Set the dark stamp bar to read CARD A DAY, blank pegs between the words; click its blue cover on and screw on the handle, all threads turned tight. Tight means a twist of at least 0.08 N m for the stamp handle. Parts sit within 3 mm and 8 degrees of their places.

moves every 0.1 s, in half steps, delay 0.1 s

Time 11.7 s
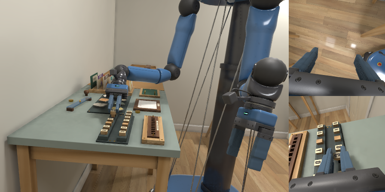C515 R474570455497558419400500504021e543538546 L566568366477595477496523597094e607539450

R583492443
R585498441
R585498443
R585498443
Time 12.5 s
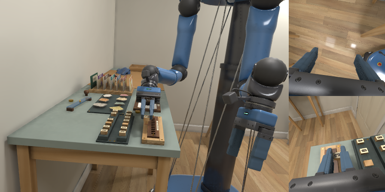C515 R509567430497558419400500504021e552539546 L566568366477595477496523597094e607539450

R516526485
R504518493
hold
hold
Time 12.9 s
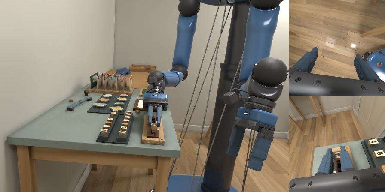C515 R514572426497558419400500504021e552539545 L566568366477595477496523597094e607539450

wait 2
R501502502
R501504502
R500510500
R500514500
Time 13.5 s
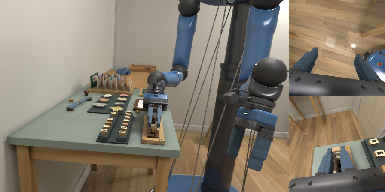C515 R514572426497558418400500504021e552539545 L566568366477595477496523597094e607539450

R500516500
R501520502
R501526502
R501530502 L500500500
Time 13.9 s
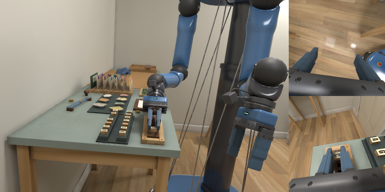C515 R514575426497557418400500504021e552539545 L566568366477595477495523597094e607539450

R500524500
R501518502504500499500
hold
hold
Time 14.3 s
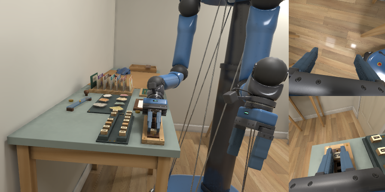C515 R514577426497557418400499504021e552539545 L566568366477594477495523597094e607539450

R501510502
R501502502504500499510
R501500502504500499509
hold
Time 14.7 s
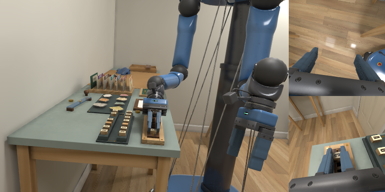C515 R514577426497557418400500504021e552539545 L566568366477595477495523597094e607539450

hold
hold
hold
hold
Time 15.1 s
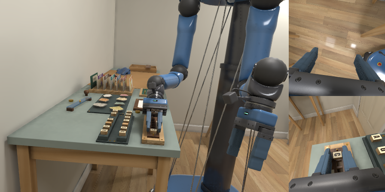C515 R514577426497558419400500504030e552539545 L566568366477595477496523597094e607539450

hold
R495478497500500500506
R486458496
R452466485498500501500
R418488477
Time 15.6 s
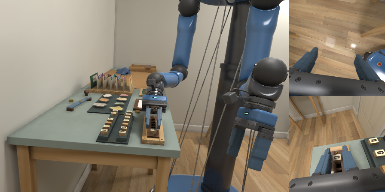C515 R512572425497558419400500504031e551539544 L566568366477595477496523597094e607539450

R402500473
R404504473
R423504480498500501500
R448502488
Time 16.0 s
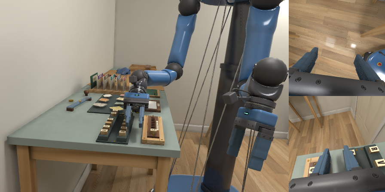C515 R493571420497558418400500503036e541535533 L566568366477595477496523597094e607539450

R475500495
hold
hold
hold
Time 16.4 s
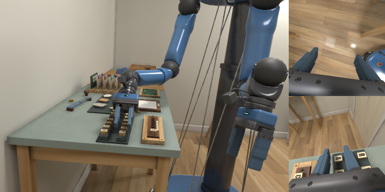C515 R486572418497557418400500503036e537533529 L566568366477595477496523597094e607539450

R500514500
R500524500
R501526502
R502522501
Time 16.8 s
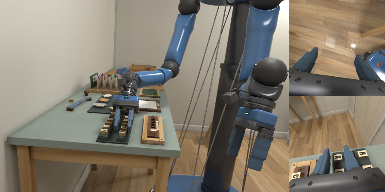C515 R486575418497557418400500503036e537533529 L566568366477595477496523597094e607539450

R500512500
hold
hold
R501500502500500500464
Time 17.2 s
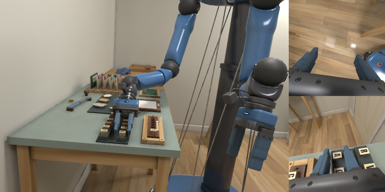C515 R486578418497557418400500503036e536533529 L566568366477595477496523597094e607539450

hold
R500498500
hold
hold
hold
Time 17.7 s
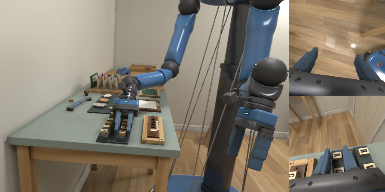C515 R486577418497557418400500503025e536533529 L566568366477595477496523597094e607539450

hold
hold
R502478501
R507456504
R534450517
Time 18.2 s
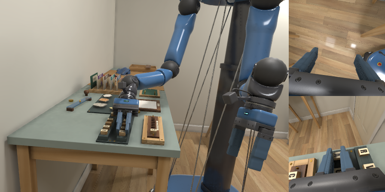C515 R486576418497557418400500504021e537533529 L566568366477595477496523597094e607539450

R563456529
R583474540
R591490544
R587502538
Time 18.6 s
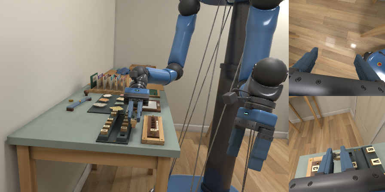C515 R498567424497557418400500504021e545537538 L566568366477595477496523597094e607539450

R572510530
R544524516
R520530504
R508520500
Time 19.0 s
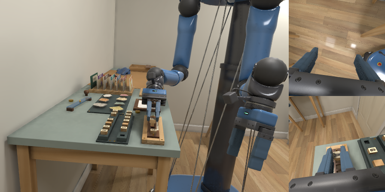C515 R513569430497557418400499504021e554540549 L566568366477595477496523597094e607539450

R502506499
hold
hold
R500502500
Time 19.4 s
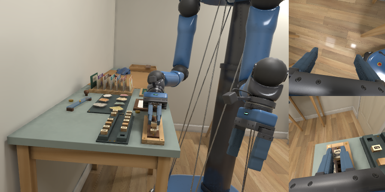C515 R514572430497557418400500503021e554540549 L566568366477595477496523597094e607539450

R500506500
R500510500
R500514500
R500518500
